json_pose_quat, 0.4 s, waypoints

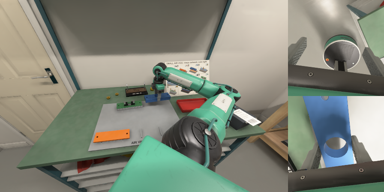R 320 -618 87, -1 0 -100, -70 72 1, 56. L 670 208 326, 0 0 -100, 0 -100 0, 110. Base. Head -58 36. Camera 100 -77 510, 43 -69 -59, -85 -53 0
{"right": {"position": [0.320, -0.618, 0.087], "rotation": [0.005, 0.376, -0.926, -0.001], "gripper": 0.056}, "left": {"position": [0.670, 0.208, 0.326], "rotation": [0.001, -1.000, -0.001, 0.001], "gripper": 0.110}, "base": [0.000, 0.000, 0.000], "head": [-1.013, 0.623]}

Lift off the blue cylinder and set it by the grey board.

{"right": {"position": [0.319, -0.617, 0.051], "rotation": [0.004, 0.373, -0.928, -0.001], "gripper": 0.046}, "left": {"position": [0.671, 0.208, 0.326], "rotation": [0.000, -1.000, -0.001, 0.001]}}
